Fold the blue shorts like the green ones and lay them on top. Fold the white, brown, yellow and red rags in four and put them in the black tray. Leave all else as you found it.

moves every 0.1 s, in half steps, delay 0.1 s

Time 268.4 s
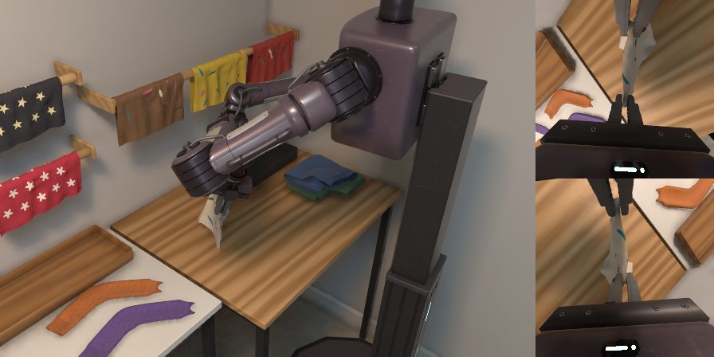C532 R467711566476595482405473484008e553638608 L471712538471595509595527516009e470627462

R530542528 L534544529
R536542520 L536542520
R541542508 L542542510
R545540505499500502500 L545540505500500502500
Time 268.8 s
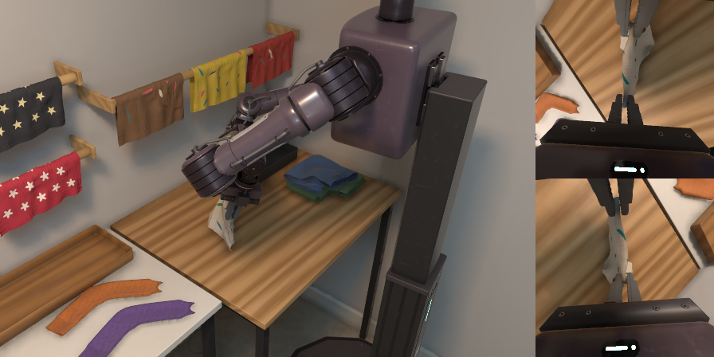C532 R473722572475595481406472481008e560642610 L479722545470595508594528519009e473634470

R548540504 L548540503499500502500
R548542504 L548540504
R545542505500500502500 L545542505500500502500
R543542508501500504500 L541542506501500504500
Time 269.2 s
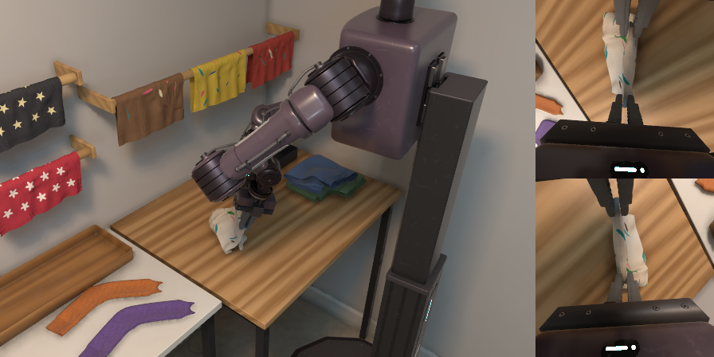C532 R483731573475595481406471481008e569645613 L489731546469595507594529519009e478639474

R543542508499500504500 L543542506
R543542508 L543540508500500502500
R545538507499500502500 L546538509499500502500
R545532507499500504500 L546532509499500504500
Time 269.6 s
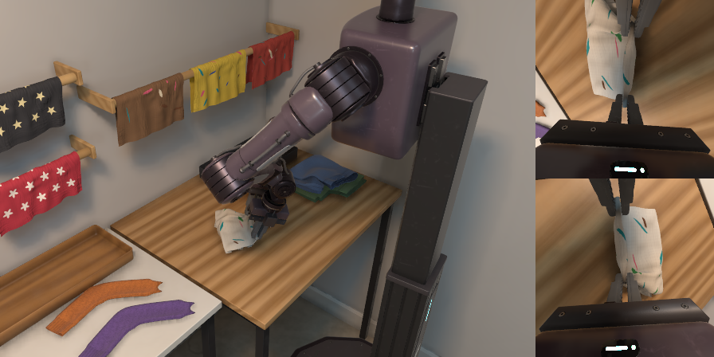C532 R493741575473594480407469481008e578647614 L498741548467594507593531519009e482644480

R543524508 L545524507
R543518506500500502500 L543518506500502502500
R532510504 L532510504500502502500
R523506502500500502500 L523506502500500502500
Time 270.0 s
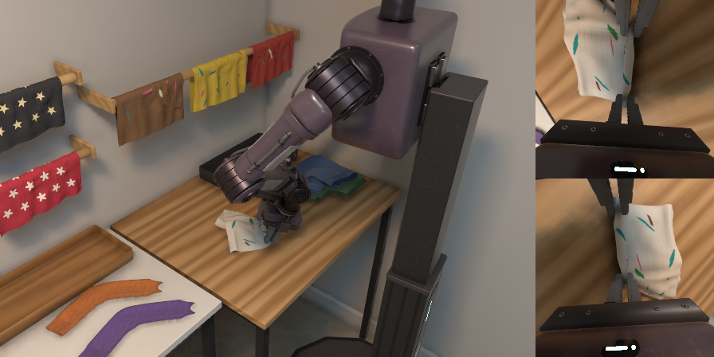C532 R502747577470593480408467481008e586648616 L507747550465593507592534518009e488648485

R511502501 L513502501
R504500499
hold
hold
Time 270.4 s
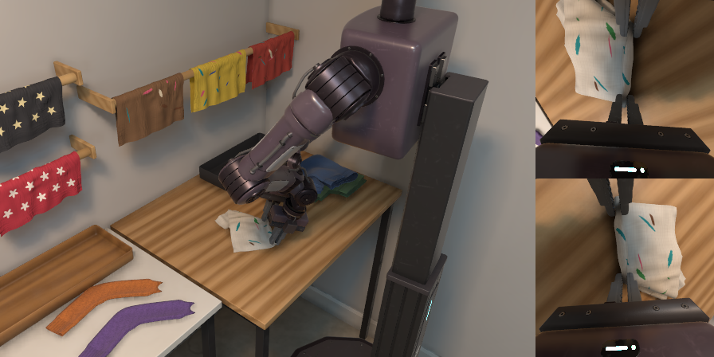C532 R505748578470593480408466481008e588647617 L511748550464593507592534518009e490649487

hold
R512498497 L512498497
R524498498 L524498496
R536500497 L534500498
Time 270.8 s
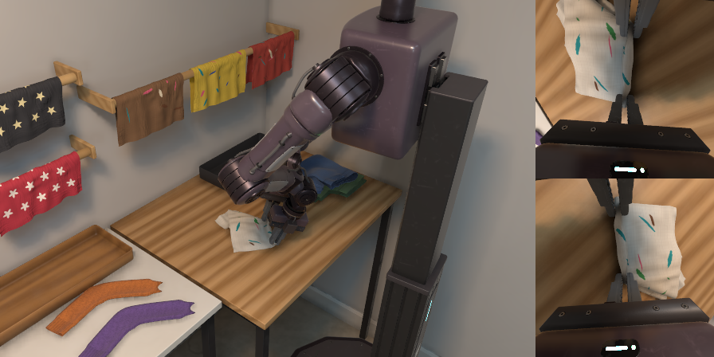C532 R506748577470593480408466481008e589647617 L511748550464593507592534518009e490650487

R543500498 L543500498
R543500498 L545498497
R540498496 L540498496e517510512
R530498497 L530500497
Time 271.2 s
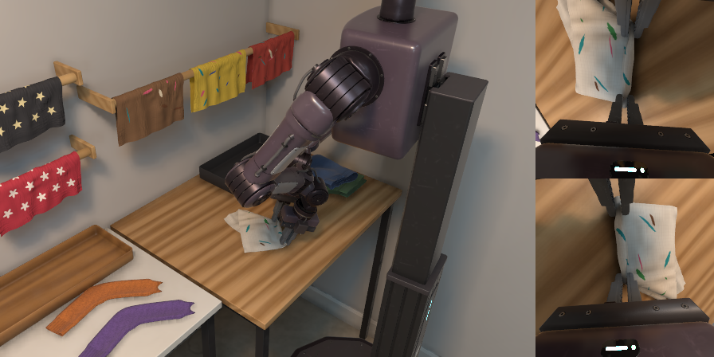C532 R514748577470593480408466481008e596646620 L520748550464593507592534518009e494652487

R520500497500500500510 L518500498500500500510
R512498499 L514498499
R512498499500500500514 L513496501500500500513
R513496501 L510496500
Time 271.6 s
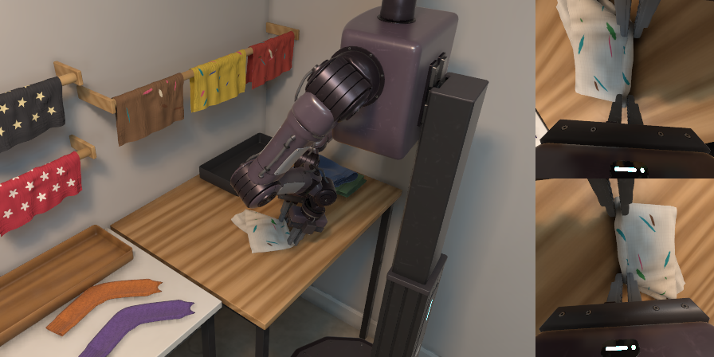C532 R519748577469593480408466481008e600645621 L525748550464593507592534518009e496653489

R510494500 L510494500
R506488499 L508488500
R506480499 L506480499
R504468499 L501470498
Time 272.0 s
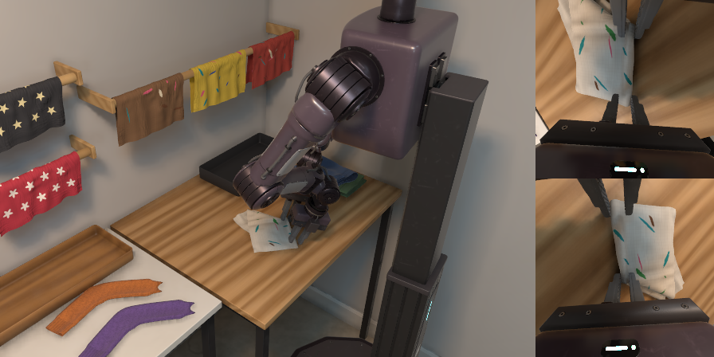C532 R521747577469593480408466481021e602644622 L527746550464593507592534518022e498654489

R500460498500502500500 L499462496
R491468498500506498500 L495468495500500498500
R483478498500512494500 L488480495499500494500
R475478498501518489500 L478484495500500490500
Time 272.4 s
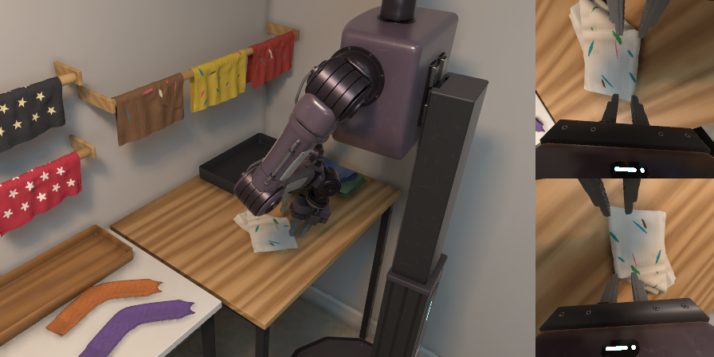C532 R521740578470593481407466483022e603641624 L527740550465593506592534518022e498656484

R467476500501524487500 L472482495499500488500
R462480497501528485500 L471482493499500486500
R462484497500528484500 L471486493499500486500e488494478
R461486499501528485500 L469490493499502486500
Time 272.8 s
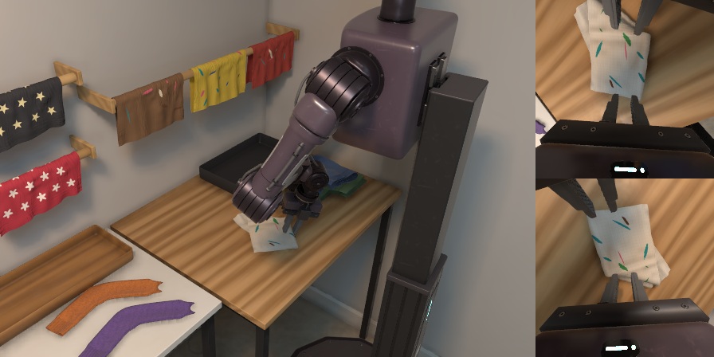C532 R514735578475596486403475500022e596644621 L521736549473596505595525518022e497655477

R461490499502528485497 L469492491499500486500
R461494499502526485500 L469494491499500486500
R458496498501526485497 L469498491499500486500
R458500498501528485497 L469502491499500486500
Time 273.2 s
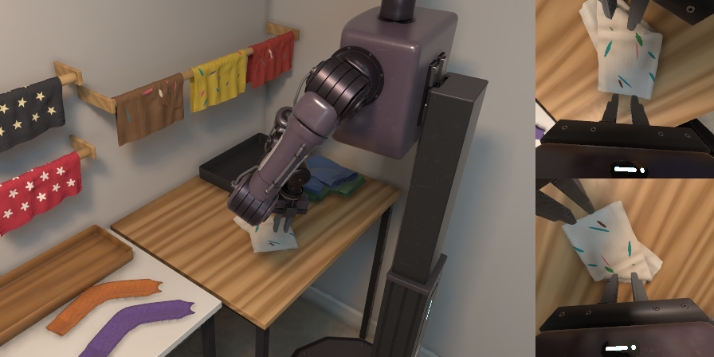C532 R505733578484598491403486521022e584648615 L514734548484599505597515517022e494654473

R457504500501528485500 L467506492499500486500
R457510500501528485500 L467508492499502486500
R456514498501526485500 L467512490499502486497
R454518499501526485500 L466518488499500488500
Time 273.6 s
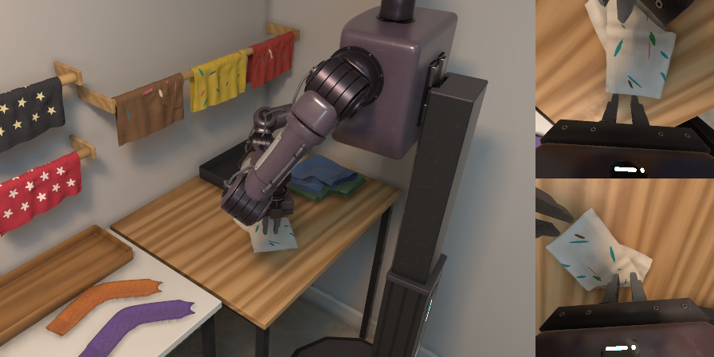C532 R495735578494600493409497541019e570649607 L506735546496600503599504516022e491651471

R454522499502526485500 L467520490499500488500
R456524498501524487500 L469520491499500488500
R463522499501522489500 L473518492500500490500
R476518502502516491500 L482514492498500492500
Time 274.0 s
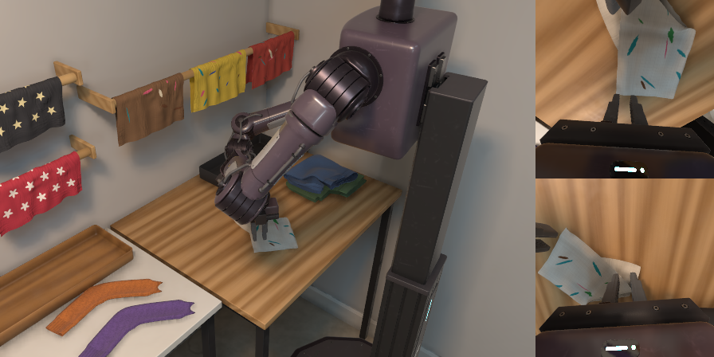C532 R484740578504600493419507558019e553645596 L499740544506600502599494516019e489649470

R486512501501510496500 L488510495499500494500
R496506501500506498500 L498506499
R502500501500502500500
L504498501
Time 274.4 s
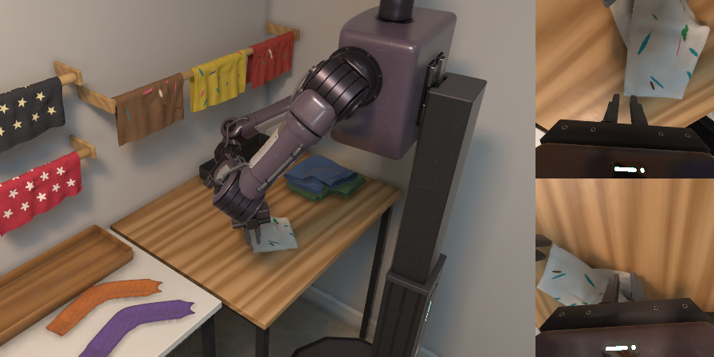C532 R479743578508599493425511565019e543640588 L495743543510599502598490516019e488649471

hold
hold
hold
R506496500
R509496502 L500498502
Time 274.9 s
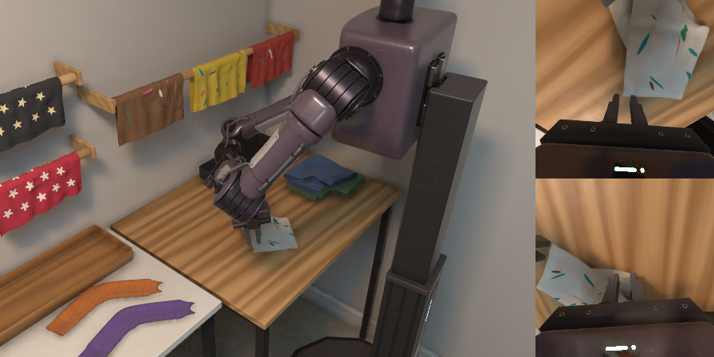C532 R480743578508599493425510565019e543640588 L495743543510599502598490516019e488649471

R507496502
L502498501
hold
hold
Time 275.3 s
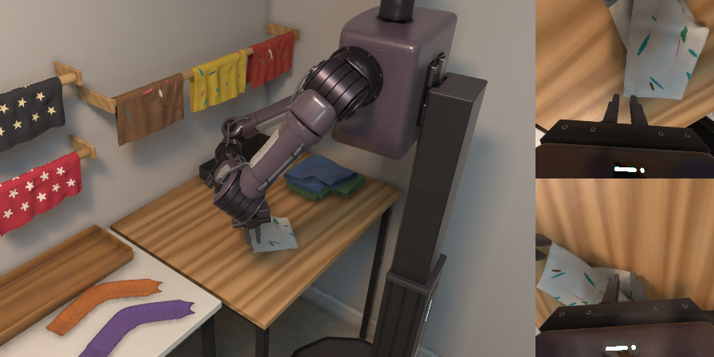C532 R480743578508599493425510565019e544640589 L495743544510599502598490516019e488649471

R506502507 L504504501
R509512518 L511516503
R510516524 L513526503
R509514520 L511530503
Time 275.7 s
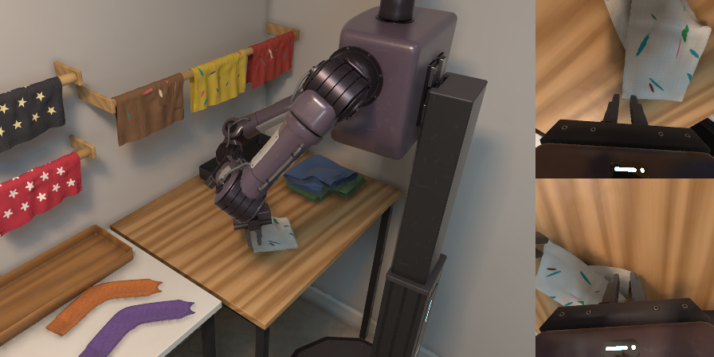C532 R481745581508599493425511565019e543640588 L496745544510599501598490516019e489650472

R507510513 L507528502
R505506503 L504522499
R504500499 L504514499
L502508500
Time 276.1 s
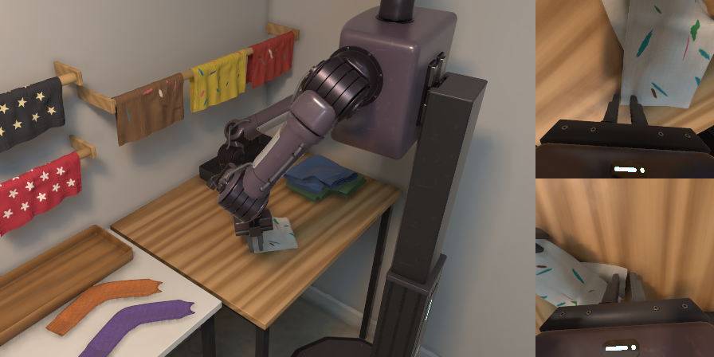C532 R481747583508599493425511565019e542639587 L497750544510599501598490516019e490651473

R504500501 L502506500
R505504503 L504504499
R502502501
R504502499 L502502500
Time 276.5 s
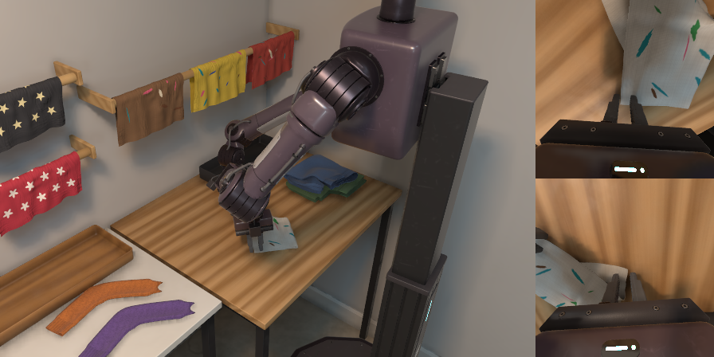C532 R481748584508599493425510565019e542639587 L497750544510600501598490516019e490651473

R503500497
R504500499
R504502501500500500497 L502502500500500500497
R506502500
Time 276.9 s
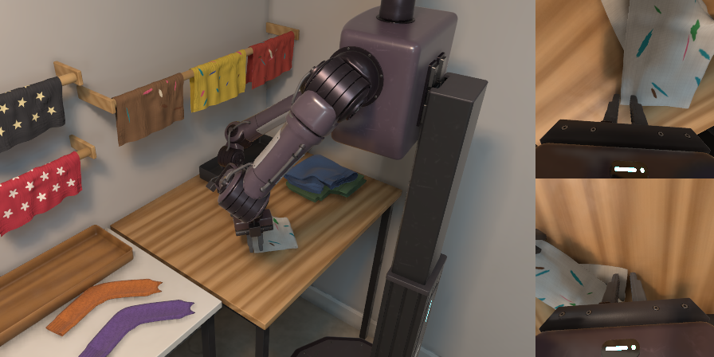C532 R481749583508599493425511565019e541638585 L497750544510600502598490516019e490651473

R506502499
R504502499
R504502499
R504502501
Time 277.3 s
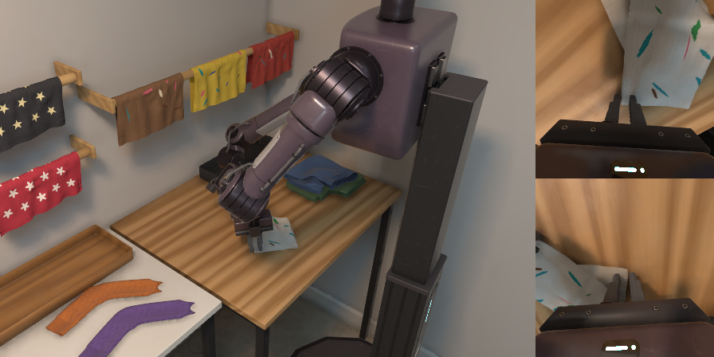C532 R481750583508599493425511565016e539637584 L497751544510600501598490516016e490651473

R506502500500500502497 L504502499500500498497
hold
R506500500500500500500
hold
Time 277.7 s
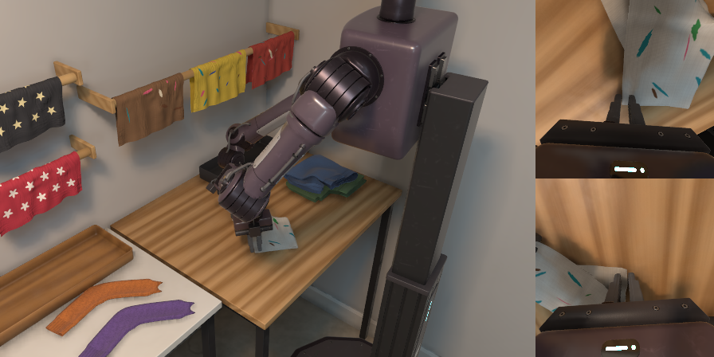C532 R481751583508600493425510565013e539637583 L497751544510599501598490516013e490651474

R506500500500500500494 L504502499500500500494
R506500500500500500494 L504502499500500500494
hold
R508500498
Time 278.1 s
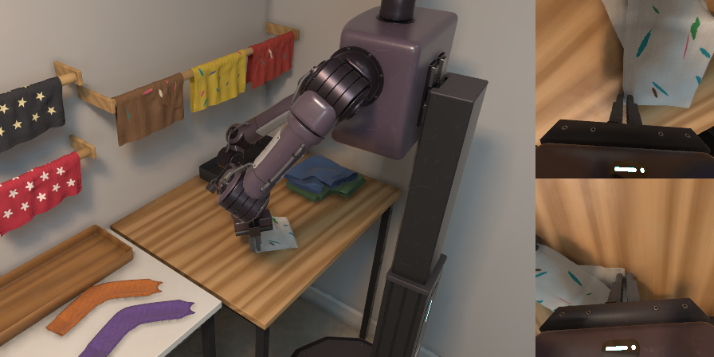C532 R481750583508599493425511565007e539637583 L497750544510599502598490516006e490651473

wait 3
L504502499
hold
hold
L504502499500502500490
hold
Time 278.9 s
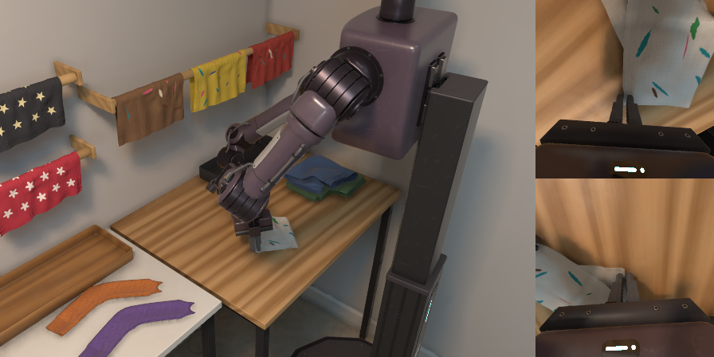C532 R481750583508599494425510565006e539637583 L497750544510599502598490516006e490651473

hold
hold
R506500499500500500490 L501506496
L499506494
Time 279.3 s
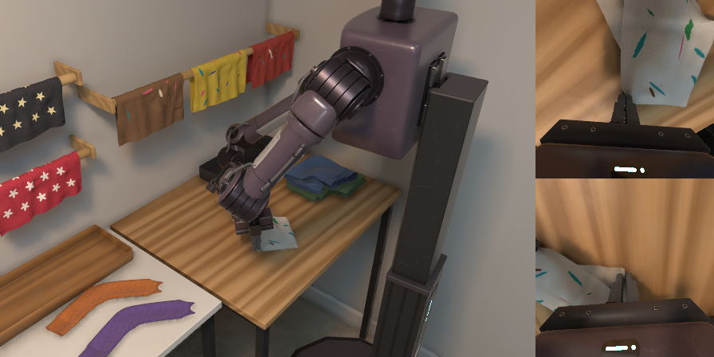C532 R481750583508599494425510565006e539637583 L498750545511599502598489515002e490651473

R506502499 L499504494
hold
hold
hold
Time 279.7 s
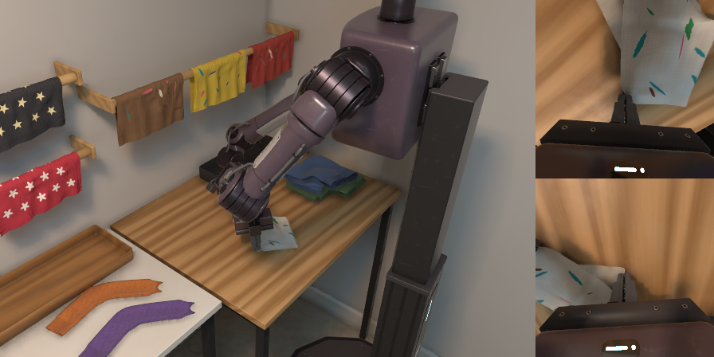C532 R481750583508599494425511565002e539636583 L497750545511599502598489515002e490651473

R506500499
hold
hold
hold
